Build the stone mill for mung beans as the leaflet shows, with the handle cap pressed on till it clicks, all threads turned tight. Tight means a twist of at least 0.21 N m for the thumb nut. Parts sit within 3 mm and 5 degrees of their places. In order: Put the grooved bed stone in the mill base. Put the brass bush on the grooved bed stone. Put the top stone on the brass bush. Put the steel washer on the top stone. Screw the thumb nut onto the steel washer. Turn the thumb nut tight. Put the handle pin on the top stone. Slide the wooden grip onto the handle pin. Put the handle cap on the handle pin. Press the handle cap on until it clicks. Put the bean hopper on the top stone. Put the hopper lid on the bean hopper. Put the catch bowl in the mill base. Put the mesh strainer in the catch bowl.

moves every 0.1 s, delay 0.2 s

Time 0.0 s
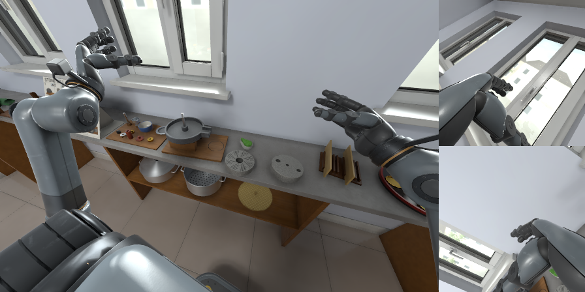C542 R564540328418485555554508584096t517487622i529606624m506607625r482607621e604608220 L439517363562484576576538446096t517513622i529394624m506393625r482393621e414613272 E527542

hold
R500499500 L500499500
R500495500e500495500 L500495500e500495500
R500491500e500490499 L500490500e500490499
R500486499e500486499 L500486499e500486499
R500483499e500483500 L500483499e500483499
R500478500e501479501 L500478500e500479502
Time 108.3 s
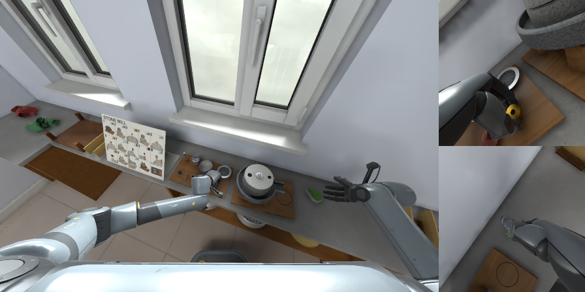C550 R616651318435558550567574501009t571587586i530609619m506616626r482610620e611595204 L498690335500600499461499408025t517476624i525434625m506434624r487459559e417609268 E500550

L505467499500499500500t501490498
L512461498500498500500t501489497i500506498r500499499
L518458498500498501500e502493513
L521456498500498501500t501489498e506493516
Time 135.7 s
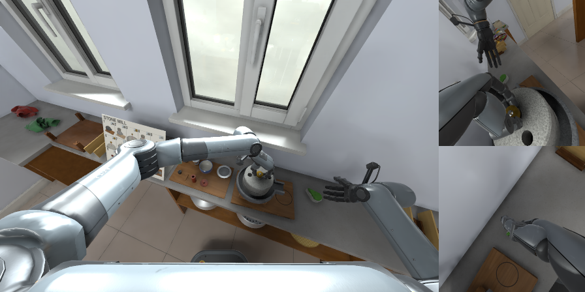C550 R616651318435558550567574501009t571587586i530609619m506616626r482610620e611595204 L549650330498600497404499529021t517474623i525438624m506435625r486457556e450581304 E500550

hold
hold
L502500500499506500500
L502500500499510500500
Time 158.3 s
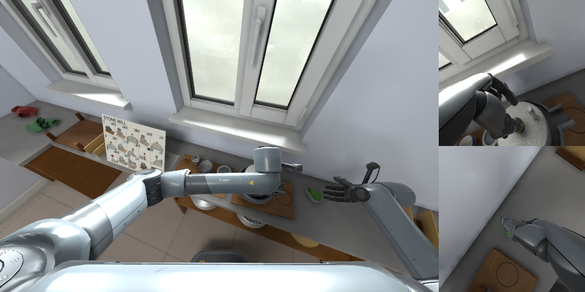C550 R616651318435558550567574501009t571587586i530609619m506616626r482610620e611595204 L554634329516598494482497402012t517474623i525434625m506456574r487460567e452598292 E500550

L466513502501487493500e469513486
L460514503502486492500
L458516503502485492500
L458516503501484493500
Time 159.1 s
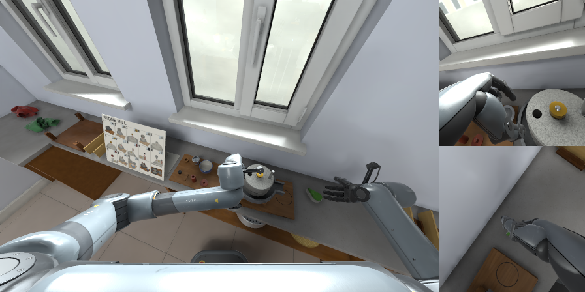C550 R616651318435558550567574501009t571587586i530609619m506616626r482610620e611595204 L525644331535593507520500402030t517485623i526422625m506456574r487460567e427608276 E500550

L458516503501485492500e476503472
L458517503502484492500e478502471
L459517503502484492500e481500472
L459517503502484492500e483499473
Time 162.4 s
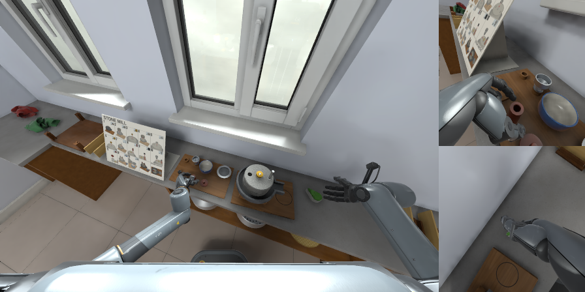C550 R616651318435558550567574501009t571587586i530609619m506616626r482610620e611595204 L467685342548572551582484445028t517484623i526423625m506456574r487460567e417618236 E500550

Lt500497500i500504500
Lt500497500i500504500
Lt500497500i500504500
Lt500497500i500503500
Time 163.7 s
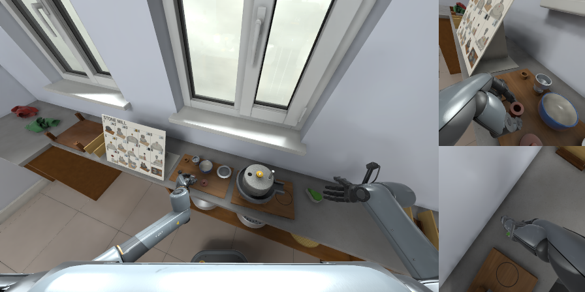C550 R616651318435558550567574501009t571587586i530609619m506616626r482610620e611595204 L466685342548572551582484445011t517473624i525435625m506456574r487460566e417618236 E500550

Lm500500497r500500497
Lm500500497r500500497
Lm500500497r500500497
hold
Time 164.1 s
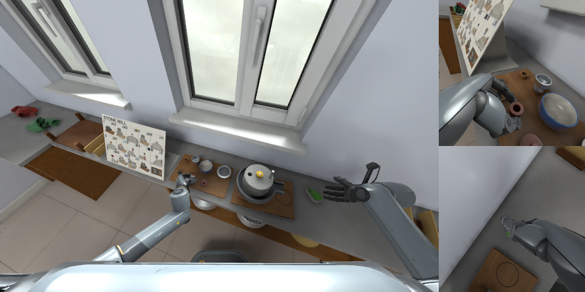C550 R616651318435558550567574501009t571587586i530609619m506616626r482610620e611595204 L467685342548572551582484445009t516472623i525436624m506456570r487460562e417618236 E500550

L500496500m500500497r500499497
L500488500
L503479500500502500500m500500497
L509472499501505500500m500499498r500499499e489494500
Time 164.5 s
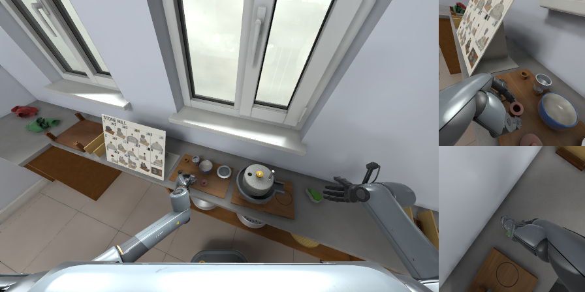C550 R616651318435558550567574501009t571587586i530609619m506616626r482610620e611595204 L467684342548572551582484445009t516471623i525436624m506456567r487459559e417618235 E500550

L518469498501509500500e487493504
L528469497500514500500e487493508
L536469496500518500500e488493513
L538469495500519500500e489492516
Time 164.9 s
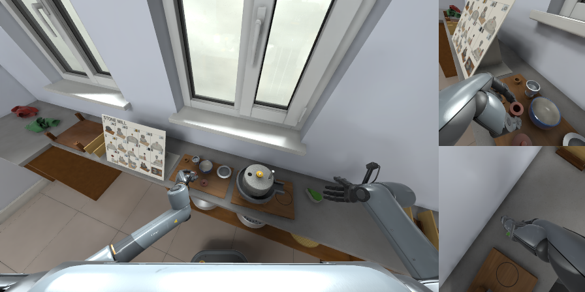C550 R616651318435558550567574501009t571587586i530609619m506616626r482610620e611595204 L471673342551571548578485439010t516471623i525436624m506455564r487458557e412616236 E500550

L538469496500519500500e490491520
L537469496500519500500e492490523
L538469496500519499500e494490526
L538470496500519499500e496490529
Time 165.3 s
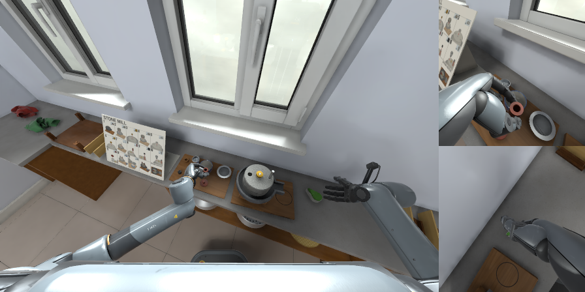C550 R616651318435558550567574501009t571587586i530609619m506616626r482610620e611595204 L487659339562572532558485420010t516471623i525436624m506455564r487458557e408612243 E500550

L539472495500519500500e499490532
L540473495500519500500e503490534
L541474496500519500500t503490498m500500499r500499499e506489535
L542475495500519500500e510488536
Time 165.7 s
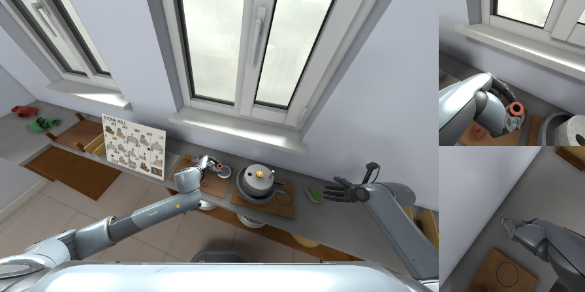C550 R616651318435558550567574501009t571587586i530609619m506616626r482610620e611595204 L505646336569571513533485407010t516471623i525436624m506455564r487458557e406608255 E500550

L543477495500519500500e513487537
L544479495500519500500e517486538
L545480495500519500500e521485538
L546481494500519499500e524484536
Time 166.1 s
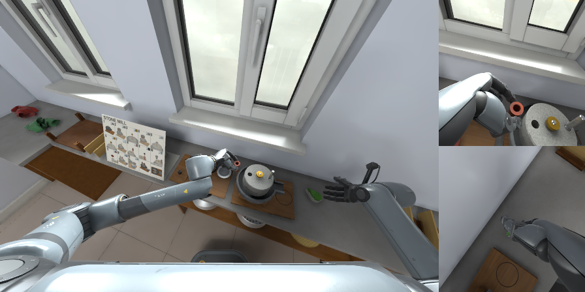C550 R616651318436558550567574501009t571587586i530609619m506616626r482610620e611595204 L523636334570571493505485401010t517471624i525436624m506455563r486457556e411603271 E500550

L546482494500518499500e527482535
L545482495500518500500
L541485495500517500500
L535491496500514500500
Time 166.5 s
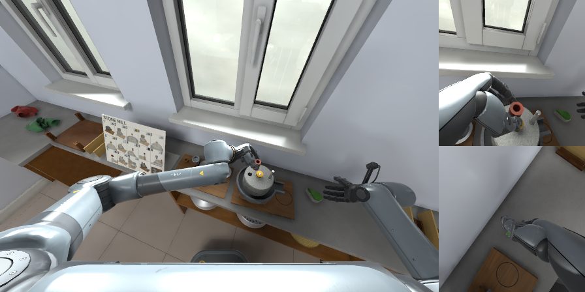C550 R616651318436558550567574501009t571587586i530609619m506616626r482610620e611595204 L543627330565571473476486404010t517471624i525436624m506455563r486457556e421596287 E500550

L525499497500509500500
L512507498500504500500
L502509499
L499505500
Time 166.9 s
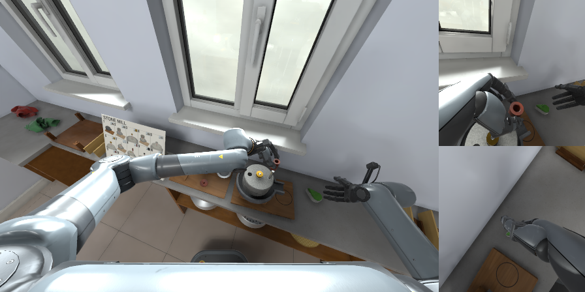C550 R616651317435558550567574501009t571587586i530609619m506616626r482610620e610595204 L558624328557571460457485411010t517471624i525436624m506455563r486457556e433589297 E500550

hold
hold
hold
L500501500
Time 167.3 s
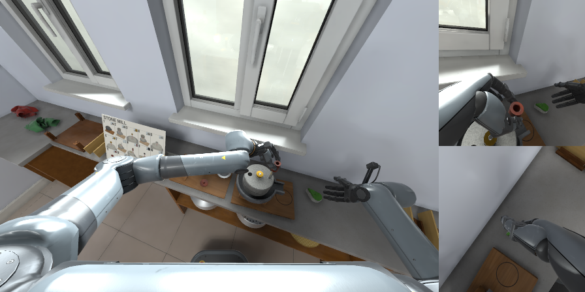C550 R617651318435558550567574501009t571587586i530609619m506616626r482610620e611595204 L559626328557571460456485412010t517471624i525436624m506455563r486457556e435590297 E500550

L500502500500501501500
L500504500499501501500
L501504501498500502500
L501504500
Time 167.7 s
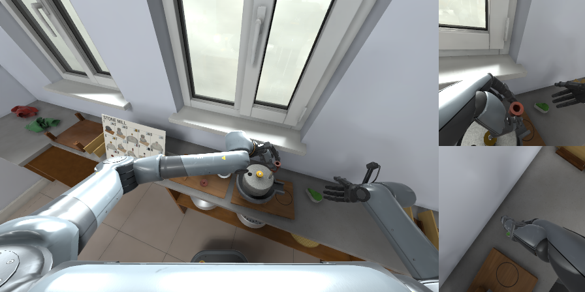C550 R616651318435558550567574501009t571587586i530609619m506616626r482610620e611595204 L559627328557572459455485412010t517471624i525436624m506455563r486457556e435590297 E500550

L501504500499500501500
L500505500499500501500
L500504500
L499505500
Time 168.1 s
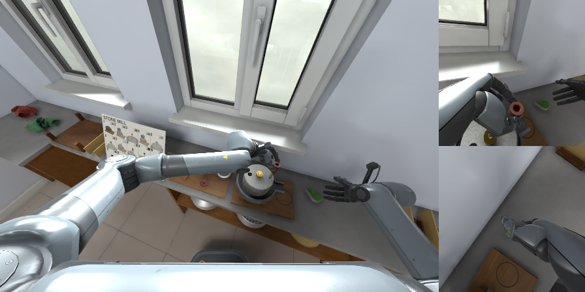C550 R616651318435558550567574501009t571587586i530609619m506616626r482610620e611595204 L560629328555572458456482412010t517471624i525436624m506455563r486457556e436589297 E500550

L499505500
L500504500
L501503500
L500502500
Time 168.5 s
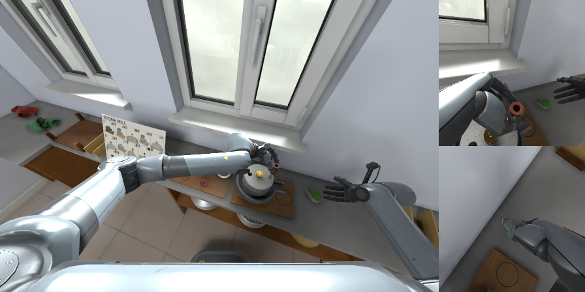C550 R616651318435558550567574501009t571587586i530609619m506616626r482610620e611595204 L559631328555572457456481412010t517471624i525436624m506455563r486457556e436590297 E500550

hold
hold
L500500499
hold
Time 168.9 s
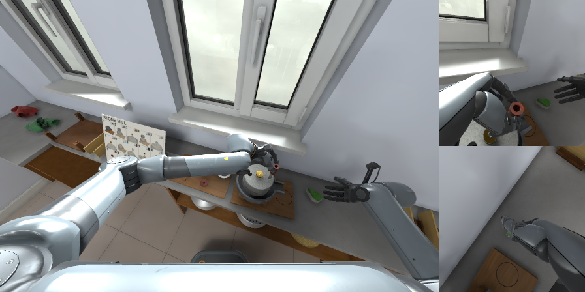C550 R616651318435558550567574501009t571587586i530609619m506616626r482610620e611595204 L560632328555572457456481412010t517471624i525436624m506455563r486457556e436590297 E500550

L500503500
L500509500
L500515500e502503498
L500520499e503504497
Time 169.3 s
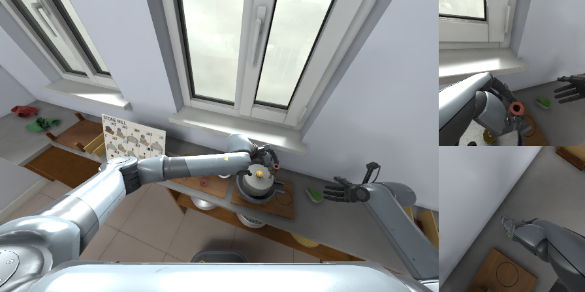C550 R616651318435558550567574501009t571587586i530609619m506616626r482610620e611595204 L560633328555572457456481412010t517471624i525436624m506455563r486457556e437591297 E500550

L500520499
L500518500
L500514500
L500509500
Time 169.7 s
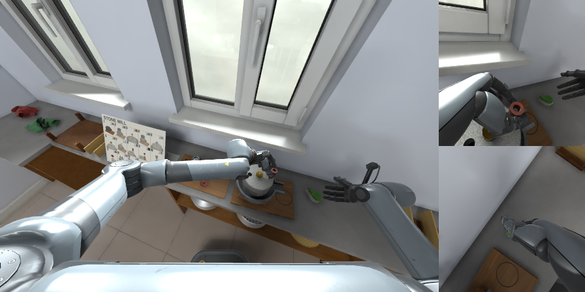C550 R616652317435558550567574501009t571587586i530609619m506616626r482610620e611595204 L560641328555572457456481412010t517471624i525436624m506455563r486457556e438593295 E500550

L499506500
hold
hold
hold
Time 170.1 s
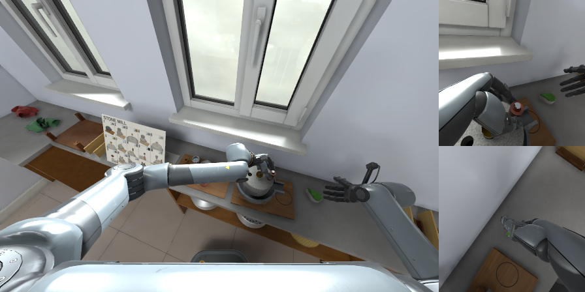C550 R616652318435558550567574501009t571587586i530609619m506616626r482610620e611595204 L560645328555572457456481412010t517471624i525436624m506455563r486457556e439595294 E500550

Li499509498
L500500500t501495499i499504499
L500501500t500501500i500500499
Li500499500
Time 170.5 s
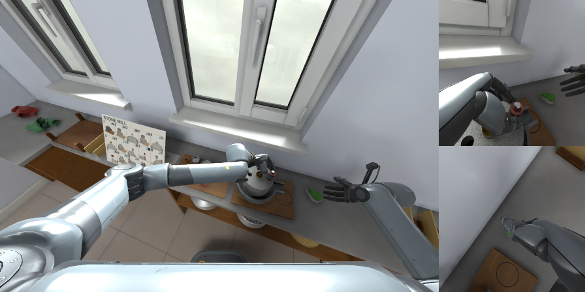C550 R616652318435558550567574501009t571587586i530609619m506616626r482610620e611595204 L560646328555572457456481412010t517471624i525435625m506455563r486457556e438595294 E500550

Lt500502500i500499500
Lt500502500i500498500
Lt500503500i500497500
L497497502t500507500i501493500m500501505r500502504
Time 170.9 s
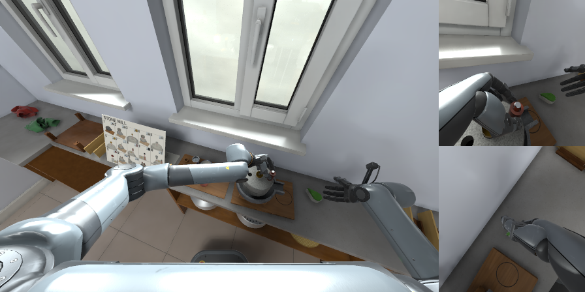C550 R616652318435558550567574501009t571587586i530609619m506616626r482610620e611595204 L560646328555572457456481412013t517473624i525434625m506455563r486457556e439595294 E500550

L493493504m500500506r500501505
L488488506m500500506r500501505
L485485508m500500506r500501506
L484482508m500500505r500501505
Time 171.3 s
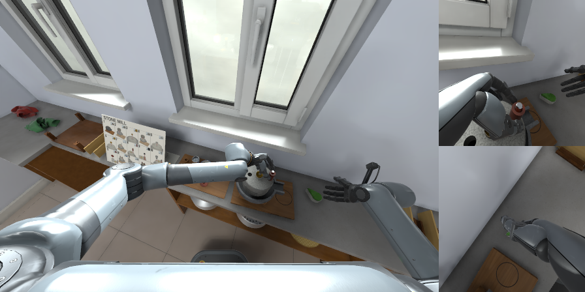C550 R616652318435558550567574501009t571587586i530609619m506616626r482610620e610595204 L558644329555572457456481412021t516479624i526428625m506456567r487459559e437594294 E500550

L485482507m500500504r500501504
L488485506
L493490504r500500501
L497495501
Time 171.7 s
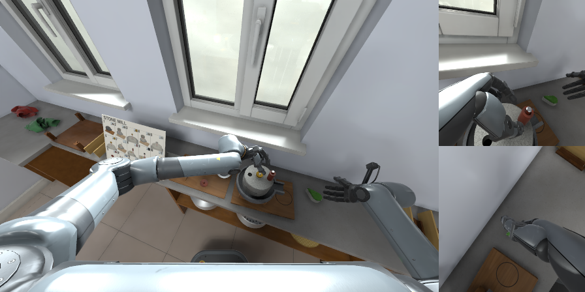C550 R616652318435558550567574501009t571587586i530609619m506616626r482610620e611595204 L552637332555572457456481412023t516481624i526426625m506456573r487460565e431590296 E500550

hold
hold
hold
L491503502500497501500t500502500i500498500m500500501
L481507504500493502500
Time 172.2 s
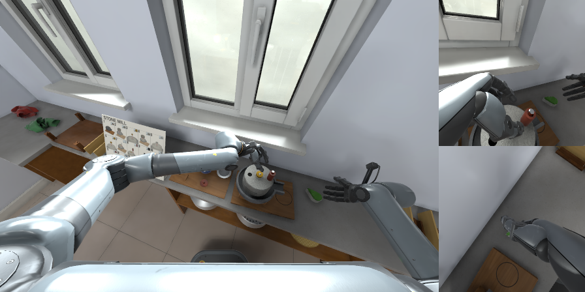C550 R616652318435558550567574501009t571587586i530609619m506616626r482610620e611595204 L550634333555572457456481412023t516481624i526426625m506456574r487460566e429588296 E500550

L470511505500489502500e478508486
L460514506500486503500
L453517507500484504500
L451518508500483504500
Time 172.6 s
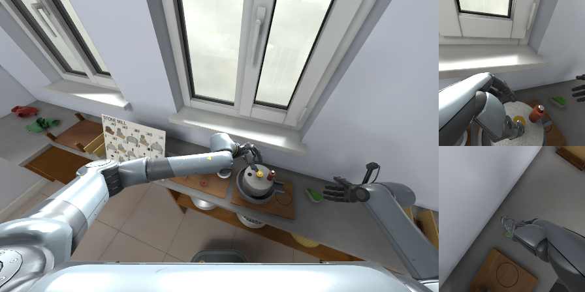C550 R616652318435558550567574501009t571587586i530609619m506616626r482610620e610595204 L542637335557573463465480408026t516482624i526425625m506456575r487460566e423590293 E500550

L451518508500483504500
L451518508500482504500e476508472
L452518508500482504500e479506473
L451519508500482504500e482505474
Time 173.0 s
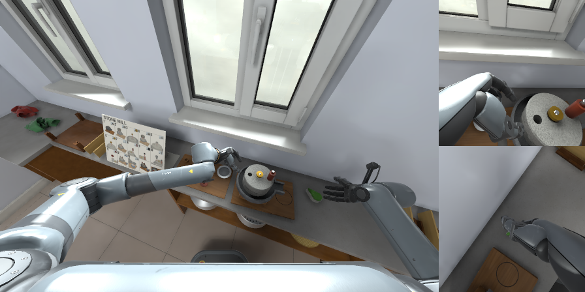C550 R616651318435558550567574501009t571587586i530609619m506616626r482610620e611595204 L521645339560577478491479403026t516482624i526425625m506456575r487460566e411595281 E500550

L451518508501483504500e484505474
L452518507501483504500e486505476
L452518508500482504500e489504477
L452518508500482504500e492504479
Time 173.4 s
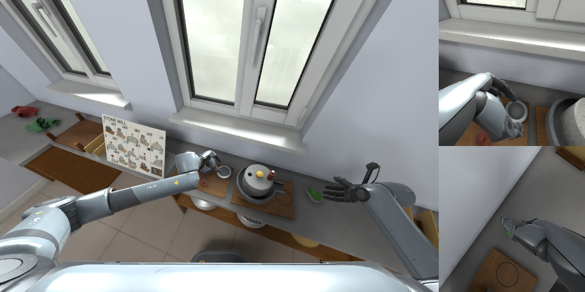C550 R616651318435558550567574501009t571587586i530609619m506616626r482610620e611595204 L500653343559581495518480404026t516483624i526425625m506456575r487460566e403598269 E500550

L452519508500482504500e493503481
L453518508500482504500e495503484
L452517508501483504500e496503486
L452519508501483504500e498504487
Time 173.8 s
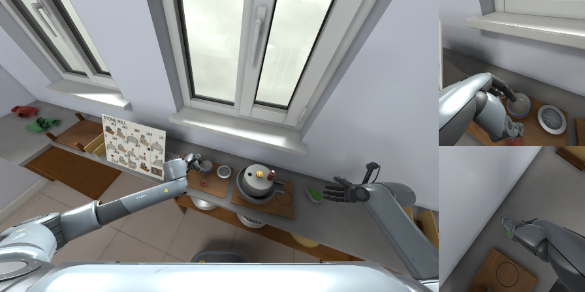C550 R616651318435558550567574501009t571587586i530609619m506616626r482610620e611595204 L478661347554584510545482413026t516483624i526425625m506456575r487460566e398599260 E500550

L454518508500482504500e500504490
L456518508500483504500e502505493
L466522506500487503500e505507496
L477524504500491503500e508508498
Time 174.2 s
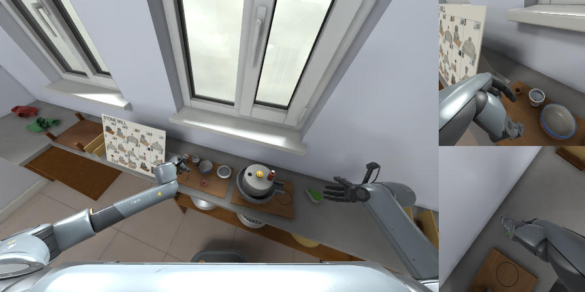C550 R616651318435558550567574501009t571587586i530609619m506616626r482610620e611595204 L456669351544587524568486428026t516483624i526425625m506456575r487460566e397600254 E500550

L489521501e508508499
L497516500e506506500
L500508500500499500500e504503500
Le501501500
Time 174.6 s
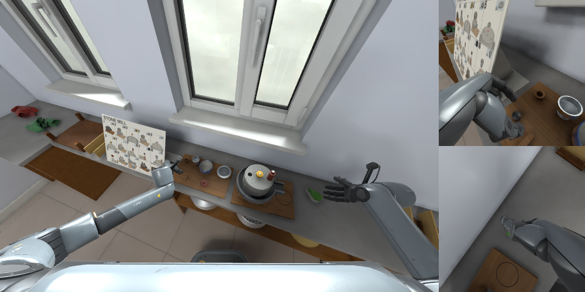C550 R616651317435558550567574501009t571587586i530609619m506616626r482610620e611595204 L445678353537588529577488438026t516483624i526424625m506456575r487460566e400604253 E500550

L500500500
hold
hold
L497503500501500500500
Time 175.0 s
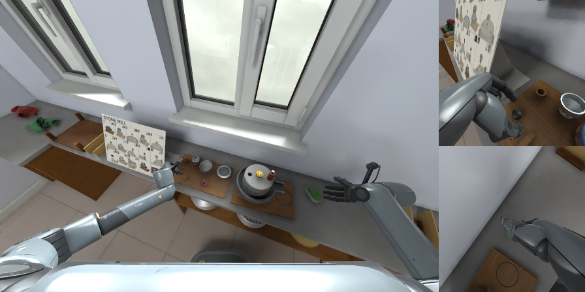C550 R616651318435558550567574501009t571587586i530609619m506616626r482610620e611595204 L445681353537588530578488439026t516483624i526425625m506456575r487460566e401604253 E500550

L494507501
L493513502501501499500
L493516504
L498517504501500500500
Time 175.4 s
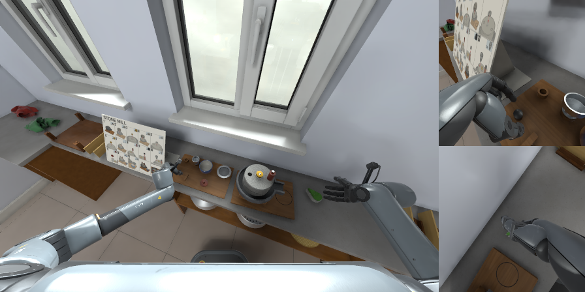C550 R616651318435558550567574501009t571587586i530609619m506616626r482610620e611595204 L443683353537588530578489438026t516483624i526424625m506456575r487460566e401605253 E500550

L502514504
L503510503
L502506502
L502503501
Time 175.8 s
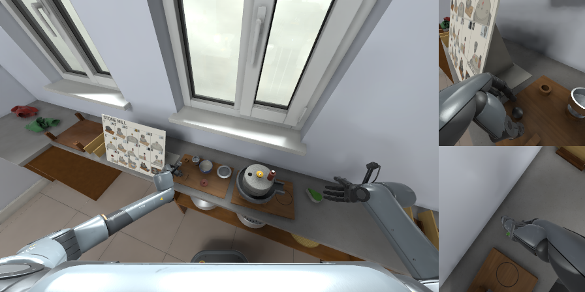C550 R616651318435558550567574501009t571587586i530609619m506616626r482610620e611595204 L443690355537587531577489438026t516483624i526424625m506456575r487460566e405607253 E500550

hold
hold
L499500500
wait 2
Lt501494500i500504500
hold
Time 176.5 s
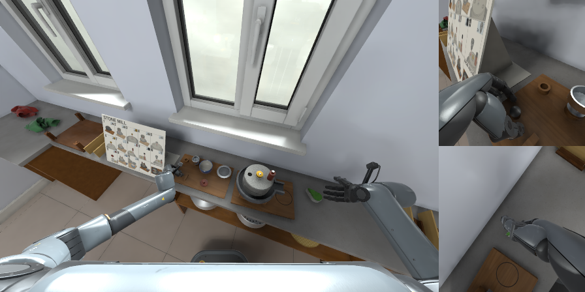C550 R616651318435558550567574501009t571587586i530609619m506616626r482610620e611595204 L443691356537587531578489438026t516483624i526425625m506456575r487460566e406608254 E500550

hold
Lt500495500i500504500
hold
Lt500496500i500504500
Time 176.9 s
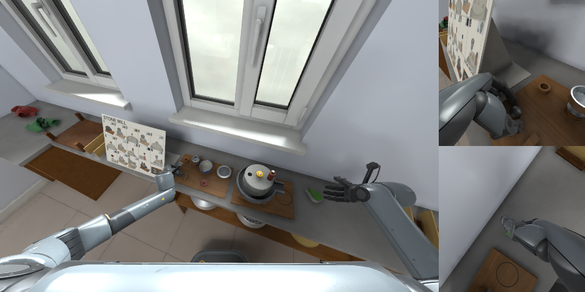C550 R616651318435558550567574501009t571587586i530609619m506616626r482610620e611595204 L443691356537587531578489438019t517477624i526428625m506456575r487460566e406608254 E500550

Lt500496500i500504500
Lt500496500i500504500
Lt500496500i500504500
Lt500496500i500504500
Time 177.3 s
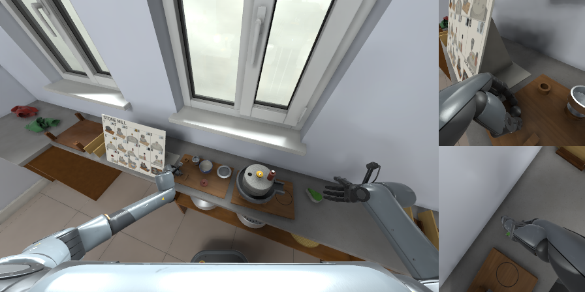C550 R616651318435558550567574501009t571587586i530609619m506616626r482610620e611595204 L443691356537587531578489438011t517472624i525433625m506456575r487460566e406608254 E500550

Lt500499500i500501500
Lt500495499i500504499m500500499r500500499
Lt501491497i500507497m500500497r500500497
Lt501490497i499509497
